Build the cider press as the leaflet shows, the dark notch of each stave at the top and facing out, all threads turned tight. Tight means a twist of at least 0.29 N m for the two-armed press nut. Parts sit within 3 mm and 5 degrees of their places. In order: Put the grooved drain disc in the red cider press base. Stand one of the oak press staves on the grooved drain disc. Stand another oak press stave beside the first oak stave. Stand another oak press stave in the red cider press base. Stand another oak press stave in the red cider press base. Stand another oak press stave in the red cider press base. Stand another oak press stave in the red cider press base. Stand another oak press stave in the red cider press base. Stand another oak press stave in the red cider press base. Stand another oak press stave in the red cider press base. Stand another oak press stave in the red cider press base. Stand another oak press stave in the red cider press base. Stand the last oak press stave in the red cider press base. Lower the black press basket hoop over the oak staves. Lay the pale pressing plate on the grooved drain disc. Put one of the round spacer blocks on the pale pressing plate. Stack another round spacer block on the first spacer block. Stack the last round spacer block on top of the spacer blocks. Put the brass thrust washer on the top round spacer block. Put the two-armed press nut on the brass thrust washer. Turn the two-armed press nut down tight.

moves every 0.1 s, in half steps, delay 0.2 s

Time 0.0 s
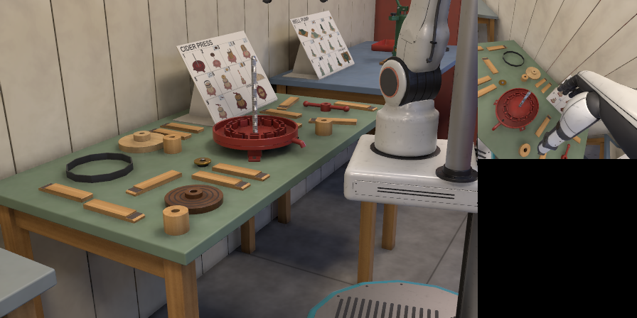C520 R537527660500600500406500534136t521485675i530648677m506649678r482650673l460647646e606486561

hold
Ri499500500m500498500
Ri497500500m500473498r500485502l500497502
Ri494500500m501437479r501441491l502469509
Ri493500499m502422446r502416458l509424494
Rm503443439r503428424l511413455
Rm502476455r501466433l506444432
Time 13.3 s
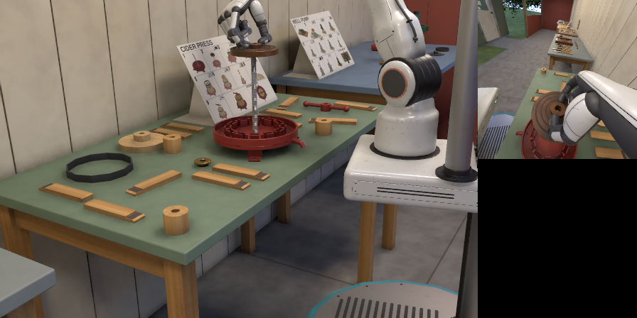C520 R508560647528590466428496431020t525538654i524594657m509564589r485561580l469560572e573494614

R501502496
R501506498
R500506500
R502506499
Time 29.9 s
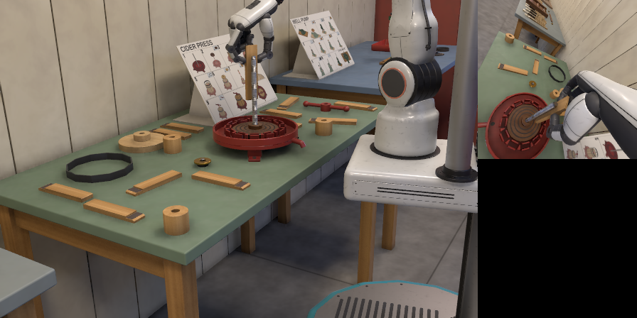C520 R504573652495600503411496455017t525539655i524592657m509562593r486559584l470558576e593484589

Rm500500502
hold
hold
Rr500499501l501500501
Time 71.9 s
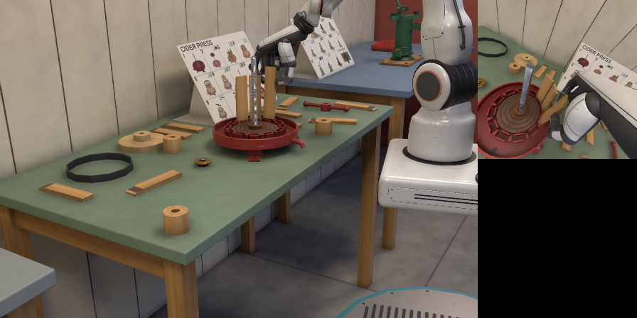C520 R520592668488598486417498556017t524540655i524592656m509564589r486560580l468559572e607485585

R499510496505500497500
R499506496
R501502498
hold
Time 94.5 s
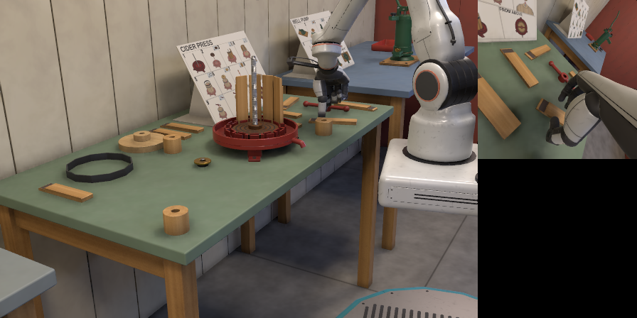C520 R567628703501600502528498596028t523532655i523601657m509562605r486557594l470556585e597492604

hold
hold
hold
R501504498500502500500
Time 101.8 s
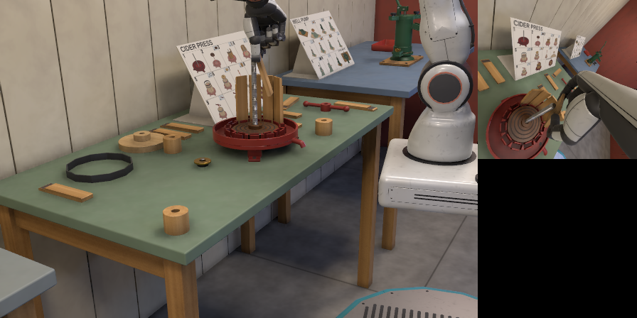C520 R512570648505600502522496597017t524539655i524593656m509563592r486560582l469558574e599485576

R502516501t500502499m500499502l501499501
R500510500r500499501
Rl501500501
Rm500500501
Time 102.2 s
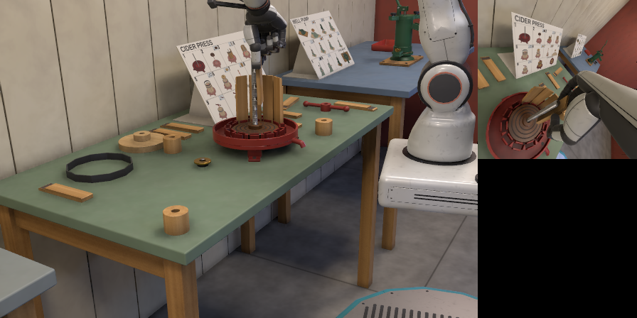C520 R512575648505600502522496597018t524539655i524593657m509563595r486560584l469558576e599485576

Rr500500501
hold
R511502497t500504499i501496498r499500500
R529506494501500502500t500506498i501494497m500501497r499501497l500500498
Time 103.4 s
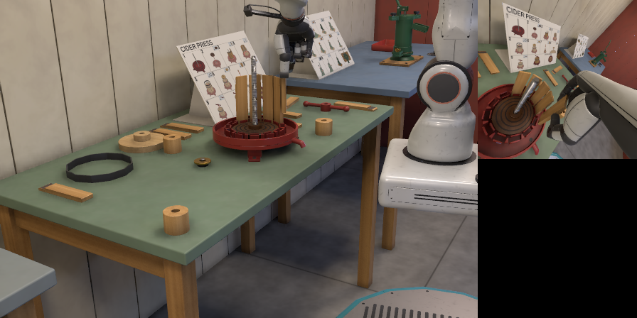C520 R530582646498600506513495599017t524540654i525592656m509564590r486561580l469559573e618483569

R501532502501496511500
R496530501502498509500
R494522500500500506500
hold
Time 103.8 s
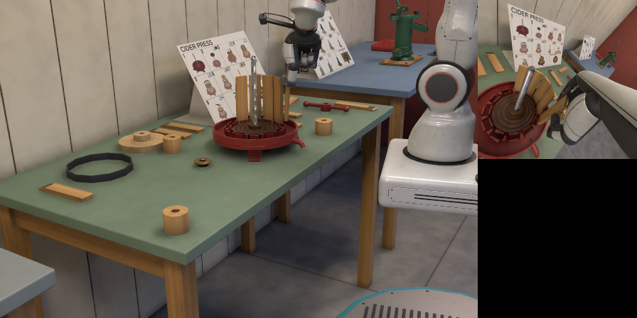C520 R532588647490599506507495600017t524540654i525592656m509564590r486561580l469559572e624484566

hold
hold
R500500500499500502500
R501502502498500506500
R501502502498498506500
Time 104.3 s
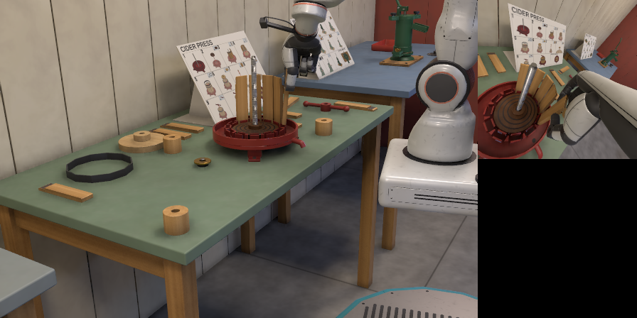C520 R532591647488599506508495600017t524540654i525592656m509564590r486561580l469559572e623484566

R502502501
R502504501499500502500
R499508502
R499510502
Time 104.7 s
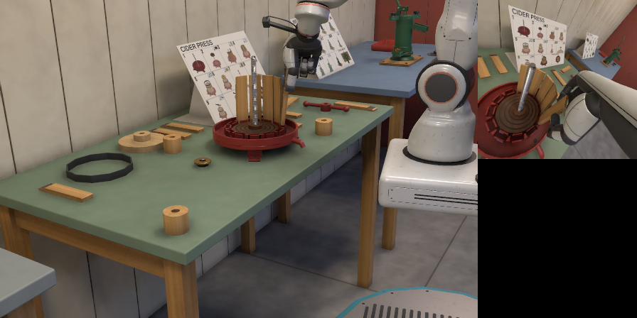C520 R531591647485599505507496600017t524540654i525592656m509564590r486561580l469559572e624484565

R500510500501500498500
R498508499
R496508499501500498500
R498508499501500498500
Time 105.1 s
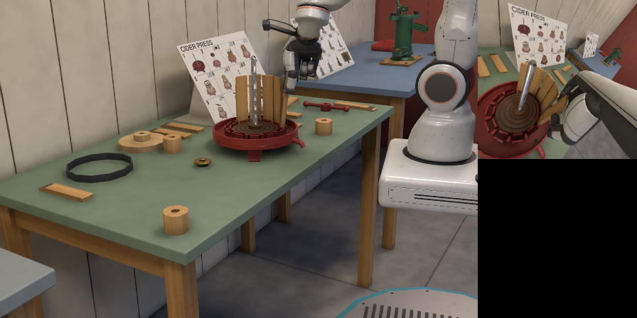C520 R531593647485599505507496600017t524540654i525592656m509564590r486561580l469559572e622484566

R500504500
hold
hold
R500500500t500503499i501497499
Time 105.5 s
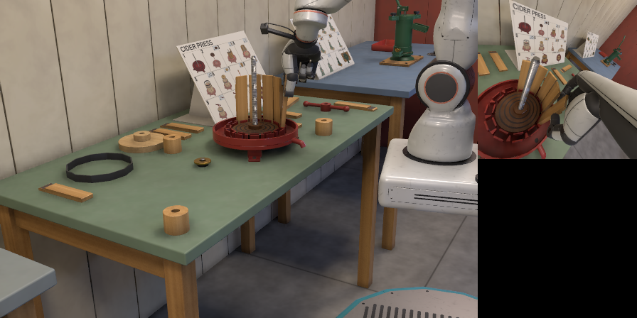C520 R531595647486599505507496600017t524540654i525592656m509564590r486561580l469559572e621483567

R502502501t501500500i500499500
R502502501t500499500i500501500
R502502501t500498500i500502500
R502502499t499498500i499503500
R504502499t499497501i499503500
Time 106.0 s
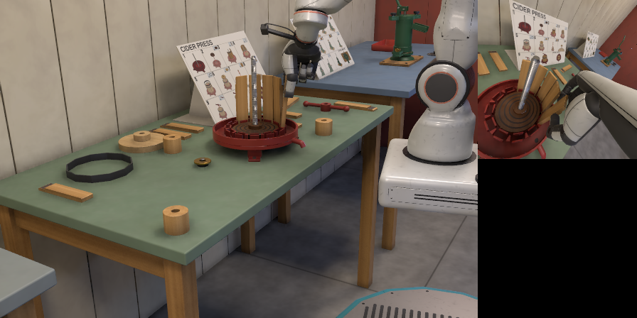C520 R531595647486599505507496600019t525538654i524593656m509564590r486561580l469559572e621483567

Rt499494500i499506500m500499506r500497504l501498503
Rt499496500m500498510r500496505l501496505
Rm500498511r500497509l501498507
Rm500500508r500500506l501499504
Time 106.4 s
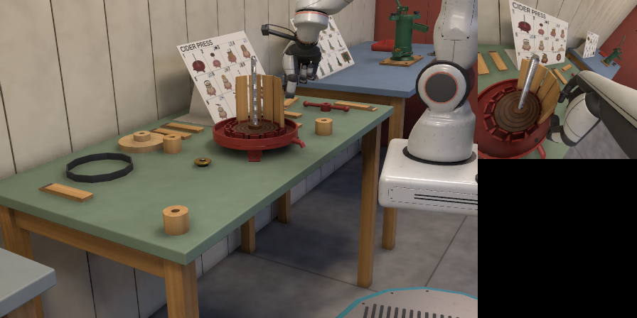C520 R531596647486599505507496600024t524535655i524597656m509563591r486560580l469559573e621483567

R502498501m500500506r500500504l501500503
R511498499499500498500r500500503l501500502
R519496499r500500503l500500502
R523490500r500500503l500500503
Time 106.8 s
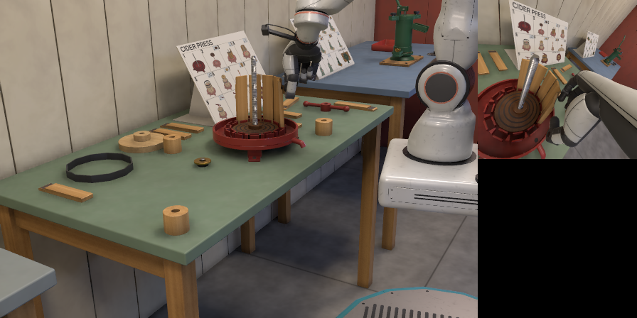C520 R531596647486599505507496600027t523532655i523600656m509562603r486558589l469556580e621483567

R523480498r500500503
R521468498l501500503
R519458499
R519446507500502500500
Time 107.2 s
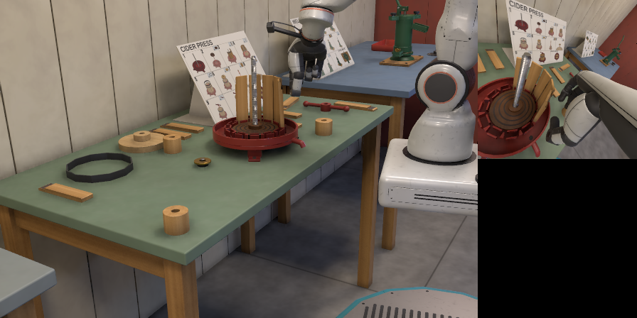C520 R536594647487599505507496600027t523532655i523600656m509562605r486558592l469555583e625484564

R518440518499506498500
R510456545496512491500
R500478573494518486500
R493504598492522485500
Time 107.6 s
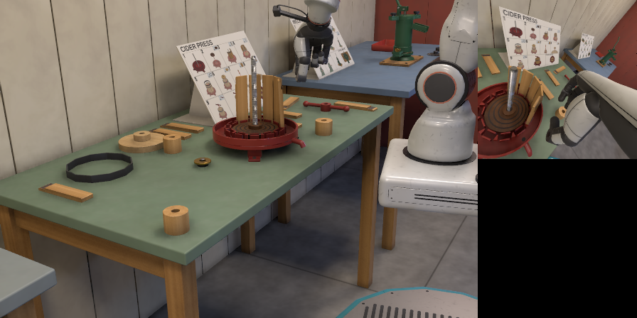C520 R540583648487599505509496600027t523532655i523600656m509562605r486558593l470556585e631485560

R488520613492524485500
R485536616494526486500
R481544617497524489500
R479550615500522492500
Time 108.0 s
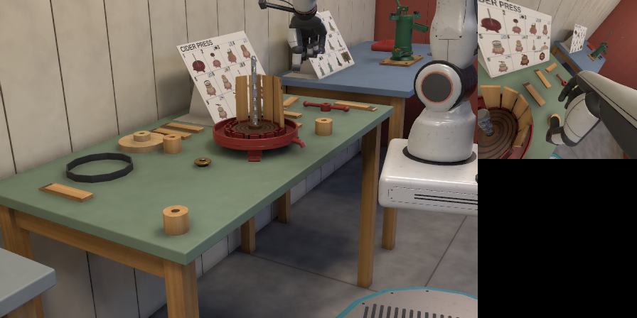C520 R540581667497600499524502597027t523532655i523600656m509562605r486558593l470556585e613483572

R478552610502522492500
R477556608504520495500
R475560607503520497500
R476564603506518500500
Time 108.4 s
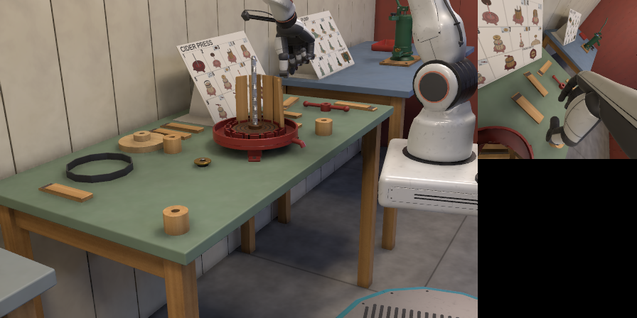C520 R536591692504600495540503591027t523532655i523600656m509562605r486558593l470556585e592490594

R476566603508516502500
R478568598510516503500
R479574596510516503500
R482580584510512503500
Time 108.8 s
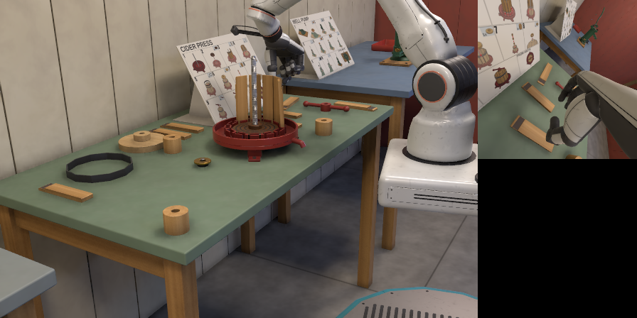C520 R531604714505600495552501585027t523532655i523600656m509562605r486558593l470556585e578505613

R486582569511508505500
R492572543509506505500
R496556520
R499530504506500502500
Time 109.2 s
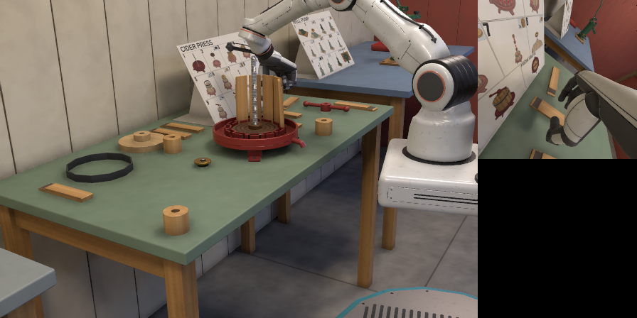C520 R527621733503600499561498580027t523532655i523600656m509562605r486558593l470556585e570524628

hold
hold
hold
hold
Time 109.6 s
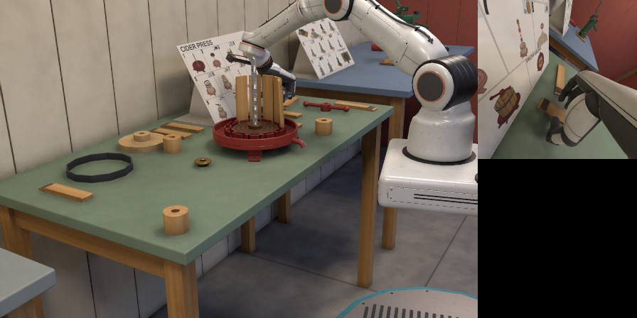C520 R526629736502600502562497579027t523532655i523600656m509562605r486558593l470556585e568528630

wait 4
R499500498
R499508498500502500500
R499516498
R499516498
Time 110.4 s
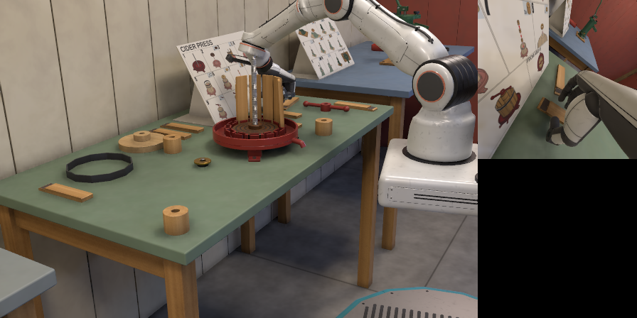C520 R526629736502600502562497579027t523532655i523600656m509562605r486558593l470556585e568528630

R501512498
R501508498
R501504498
R501502498
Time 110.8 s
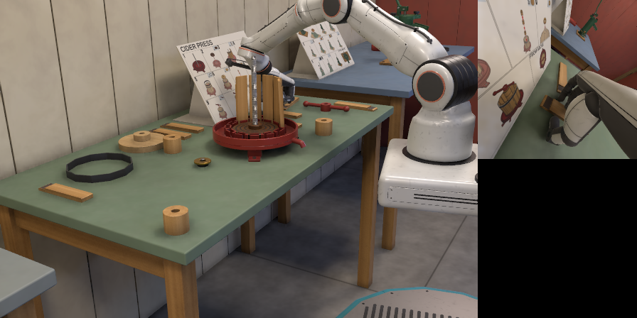C520 R526633736503600502562497578027t523532655i523600656m509562605r486558593l470556585e567530631

R501504498
Ri500501500
Rt501507500i500495500
R502506499t502512501i501490501
Rt501513501i501489501
R503504497i501489501
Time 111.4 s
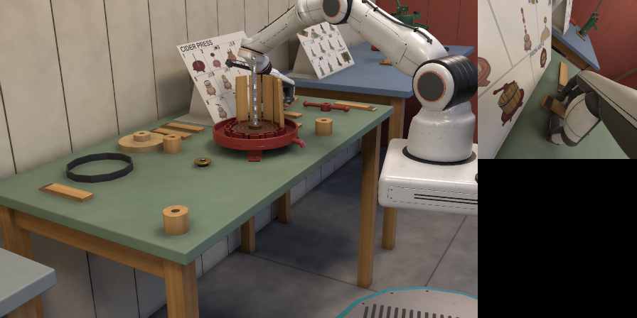C520 R526634736502600502562497578023t523535654i524598656m509562605r486558593l470556585e567531631

Rt500497499i500498499
Rt501503496i502493495m500500497r500500497l500500497
Rt501510494i502488493m500500495r500500496l501500496
R501504496t501513495i502487494r500500496
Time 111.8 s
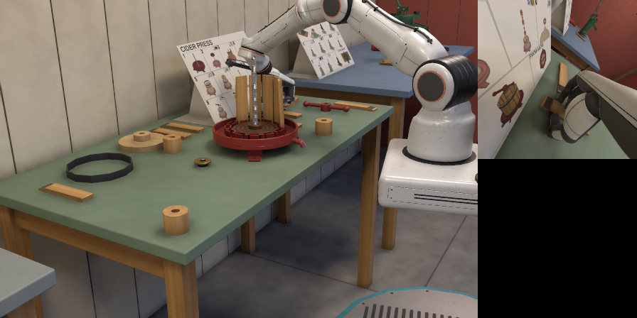C520 R526633736502600503562496578016t524540656i524593658m509562605r486558593l470556585e567531631

Rt501515496i502486495m500500495r500500496l501501496
Rm500500496r500500496
Rm500500496r500501496l501501497
Rm500500496r500501496l500501497
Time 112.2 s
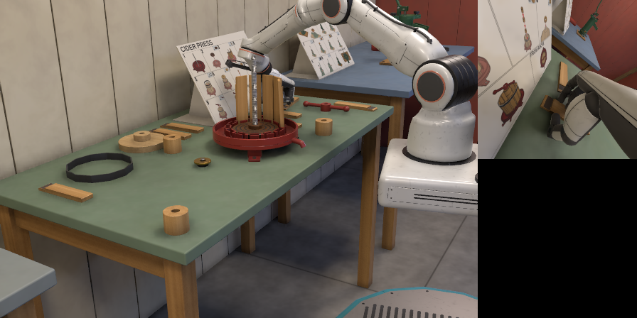C520 R526634736502600502562497578015t524540653i525592655m509562599r486557588l470556579e567531631

Rm500500496r500501496l500501497
R501494496m500500496r500501496l500501497
R500474494m500501496r499501496l500501497
R497446482501500498500
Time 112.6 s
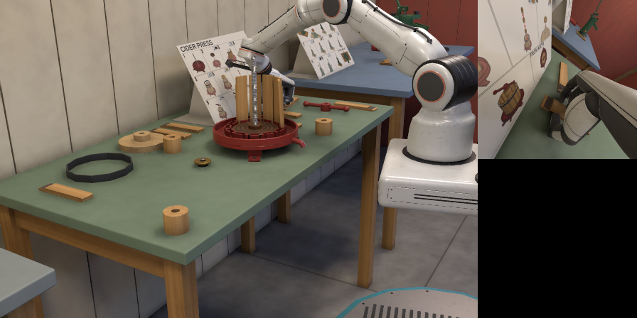C520 R526634736502600502562497578015t524540654i524592656m509562593r486558583l470558576e567531631

R492418462499502496500t502514495m500502498r499502498l500501498
R486408440498504493500
R482406424496504493500
R483412414494506492500
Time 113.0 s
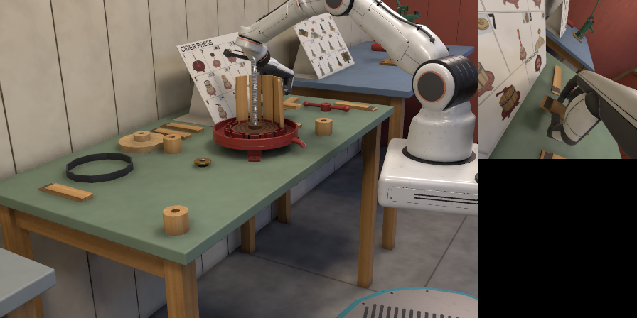C520 R525621731504600502563496578016t524540654i524592656m509563590r486560580l469559573e568525627

R482414410494506492500
R482416405495506494500
R484420406495506494500
R482420403495506494500
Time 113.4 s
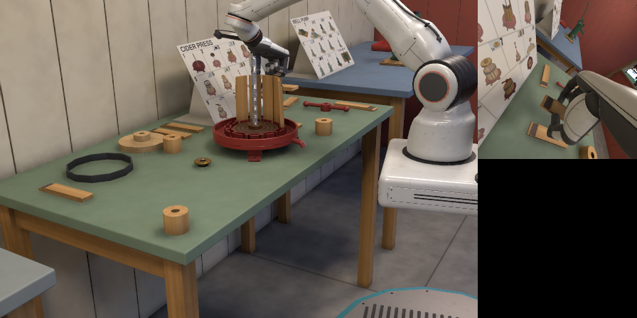C520 R521605715508600500565495576016t524540654i524592656m509564590r485560580l469559572e569513616

R482422403
R484424404497504497500
R487422402496504499500
R487426401496504501500
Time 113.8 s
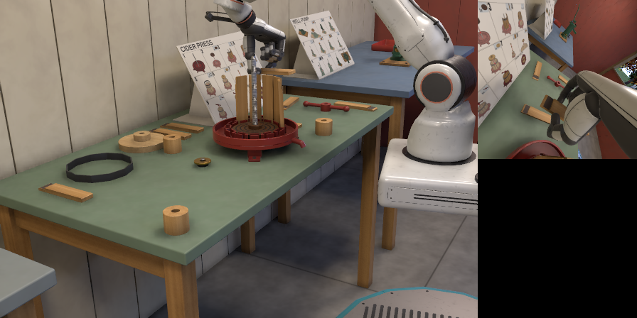C520 R516586692510599499568494573016t524540654i524592656m509564590r485560580l469559572e571504605

R486426398498502501500
R488430397499500502500
R489434395499500502500
R491446395498498501500
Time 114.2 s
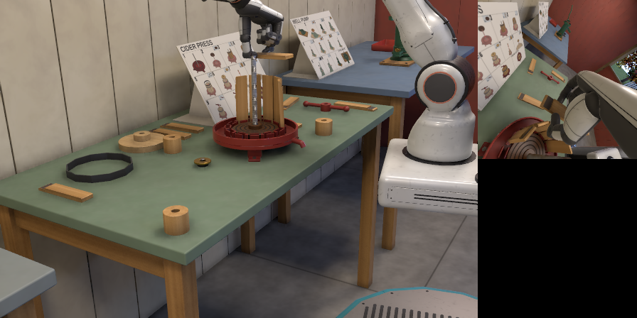C520 R513570671508600499569495572016t524540654i524592656m509564590r485560580l469559572e576497594

R492466406498496501500
R494490426498496501500
R499514454
R500524479
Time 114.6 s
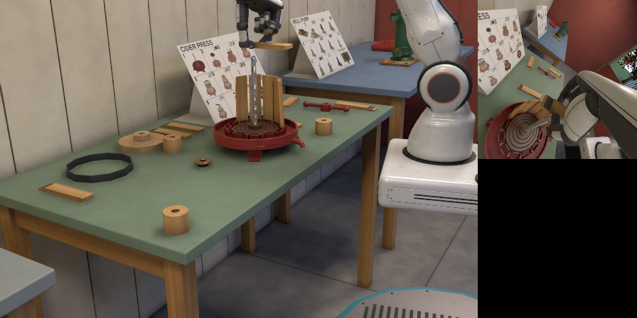C520 R511561652506600500568496573016t524540654i524592656m509564590r485560580l469559572e582491584

R502516494
hold
R502498499
hold
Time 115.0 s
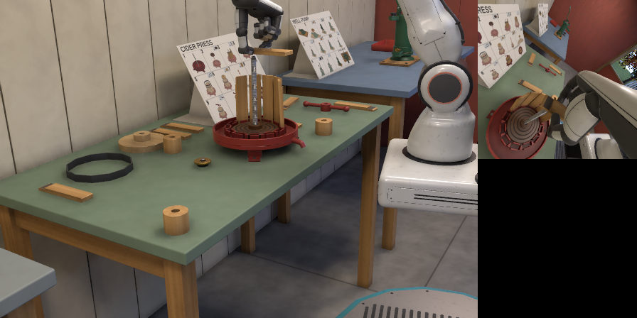C520 R510564646506600500568496574016t524540654i524592656m509564590r485560580l469559572e583491582

R502502501t501512496i502487496m500500499r500501499
R504510501499500502500t501511496i502489496
R504516501t501510496i502490496
R504514501t501509497
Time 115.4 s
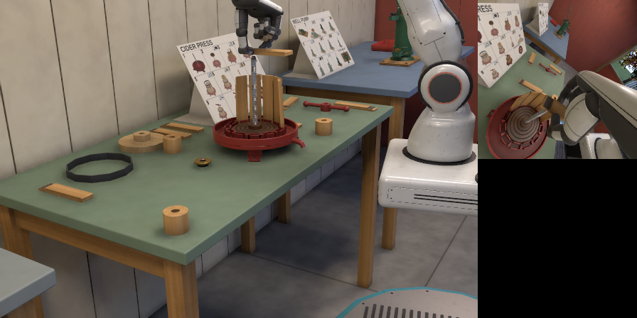C520 R510564645506600499568497574016t524540654i524592656m509564589r486561580l469559572e583491582

R502510501i501491496
Ri501492497
R502506499t501508498
hold
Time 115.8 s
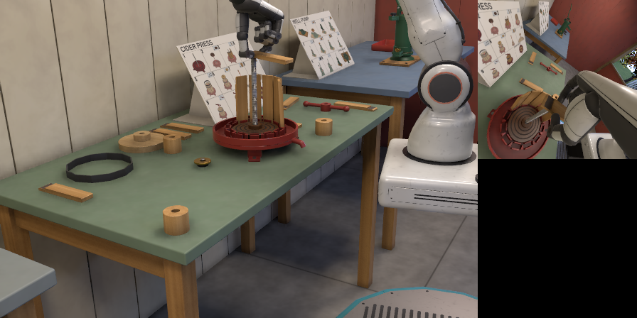C520 R510567646505600499568497574017t524540654i525591656m509564589r486561579l469559572e583490582

Ri501492498
Rt501506499i501494499
Rt501505499i501496499
Rt500503499
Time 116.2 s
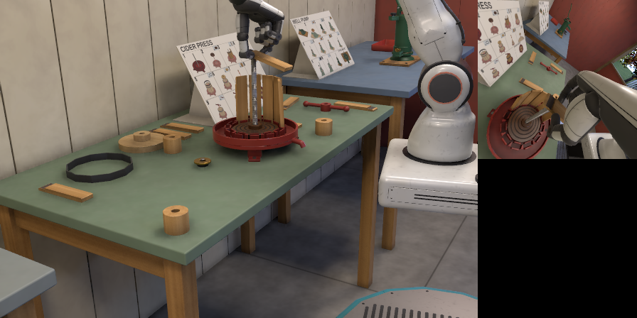C520 R510567645505600499568497574017t524540654i524592656m509564589r486561579l469559572e584490582

R502502501i500497499
R502504499t500502499m500500501r500500501l500500501
R504506499i500498499m500500502
R505510497t501502500m500499503r500499502l501499502
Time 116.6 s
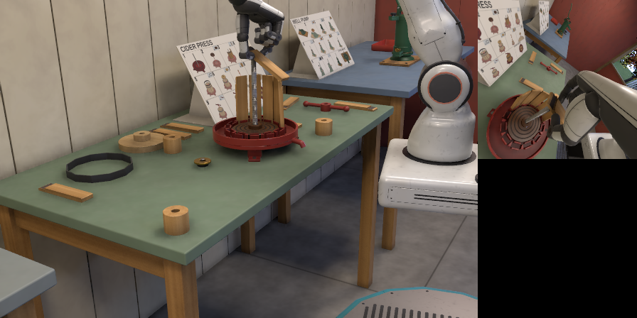C520 R510568645505600499568497574017t524539654i524592656m509564589r486561579l469559572e583490582

R505514497m500499503r500499502l501499502
R502516499m500499503r500499503l501499503
R502520499i500498500m500500503
R502520499r500500502
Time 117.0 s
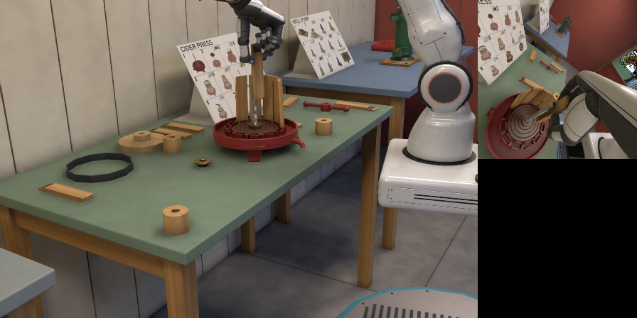C520 R511571645506600499568497574018t524539654i524592656m509563592r486560582l469558574e584490582

R502518499m500500502l501499501
R502510501t500502499r500499501
R502504501
R502500501499502502500m500500501l501500501
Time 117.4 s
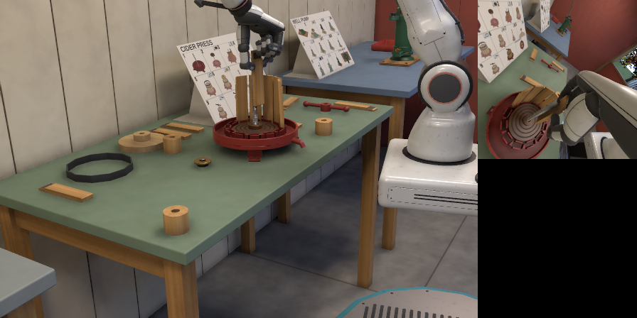C520 R511575645506600499568497574018t524539654i524593657m509563595r486560584l469557576e583491582

Rr500500501
R502498501500500500500
R508500494t500504499i501496498
R520504483503500503500t500506498i501494497m500500497r499501497l500501498
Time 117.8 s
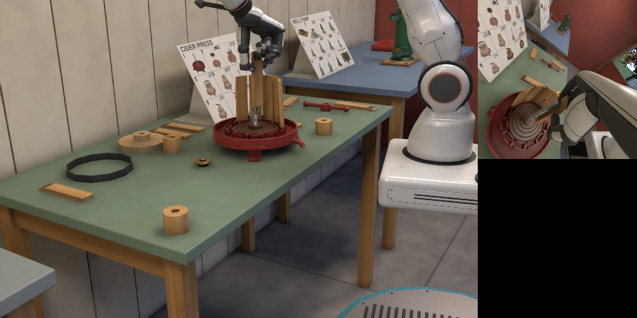C520 R511576645505600499568498573018t524539654i524593657m509563596r486559585l470557577e583491582

R534508470507500506500m500500496r499501496l500501497
R545512461508500507500t501507498i501494498m500500496l500501497
R552516459508496507500m500501496r500501497l500501497
R554518464505490504500r500501497
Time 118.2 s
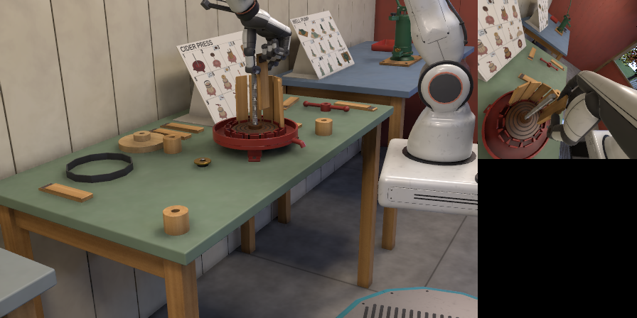C520 R515577641502600502568497573017t524539654i524592656m509563593r486560583l469558575e587489580

R551518473503486503500
R542520485505484506500
R531526492504486507500
R518530497504490507500
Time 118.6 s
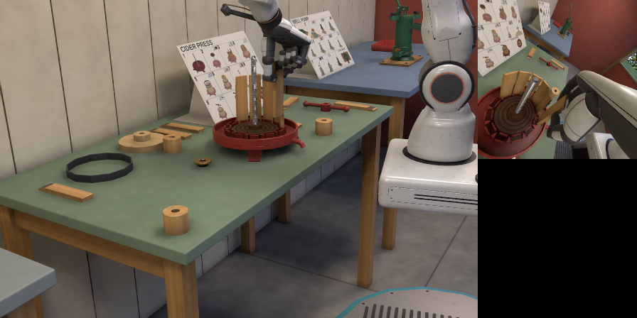C520 R526582634498600507562496578017t524540654i524592656m509564590r486560580l469559573e601485574

R506532502506494508500
R499530504504498507500
R499522504503500505500
R499510502
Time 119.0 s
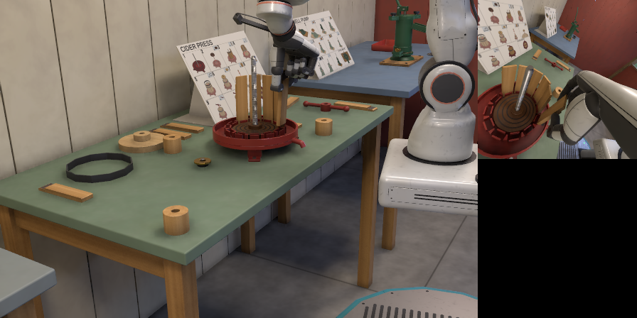C520 R528589634492599511557496582017t524540654i524592656m509564590r486560580l469559573e609484572

hold
hold
hold
hold
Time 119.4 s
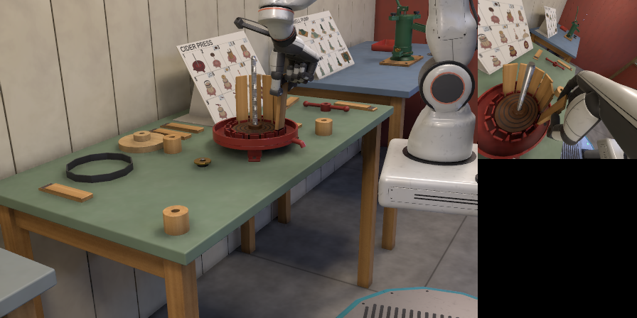C520 R528591634490599512557496582017t524540654i524592656m509564590r486560580l469559573e608484572

R501500502
hold
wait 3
R501498502501500504500
R501500502
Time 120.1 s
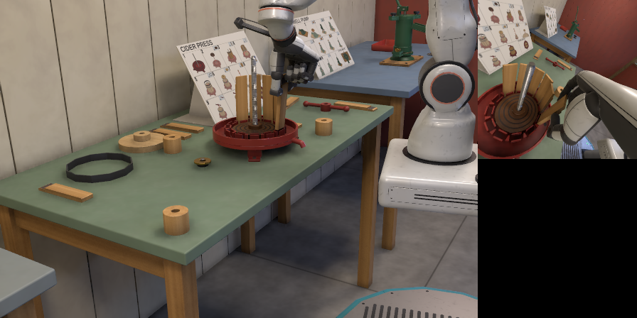C520 R528591635490599512557496582017t524540654i524592656m509564590r486560580l469559573e608484572

hold
R502502501
R502506501
R500510500
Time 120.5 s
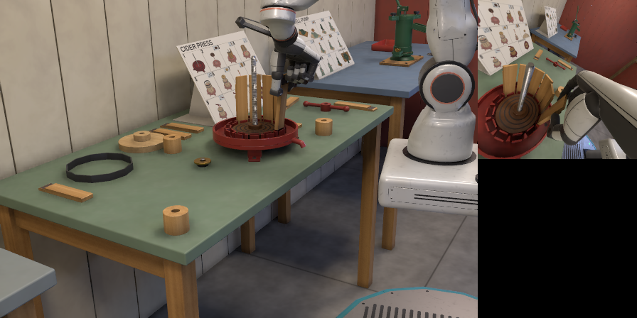C520 R528591635488599512557497582017t524540654i524592656m509564590r486560580l469559573e609484572

R499512502
R498510501499500498500
R497508503497500497500
R497508503497500497500
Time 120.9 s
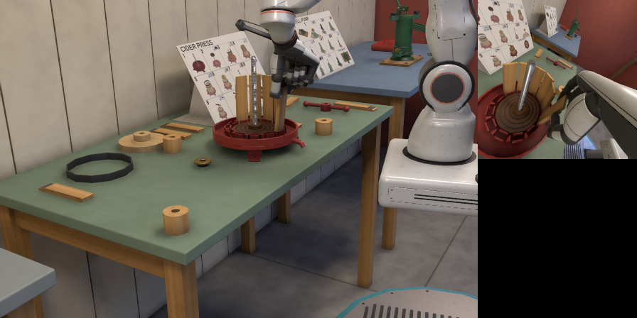C520 R528593635488599512557497582017t524540654i524592656m509564590r486560580l469559573e608484572

hold
hold
hold
Rt500505499m500500499r500501499
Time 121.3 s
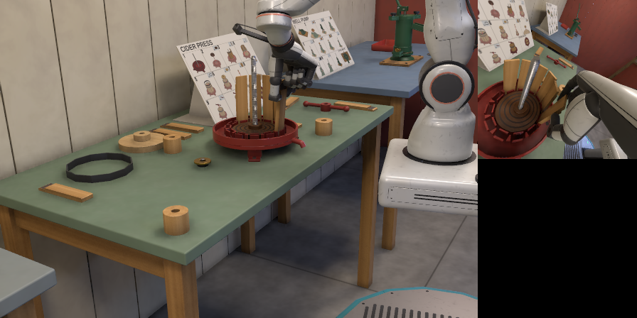C520 R527595635491599510557497582017t524540654i524592656m509564590r486560580l469559573e605484573

R500500500t500503499i500497499
R502502501t500500499i500501500m500500501r500499500
R502502501t500499500m500500501r500499500
R502502499t500498500i500502500
R502502499t500498500i500502500
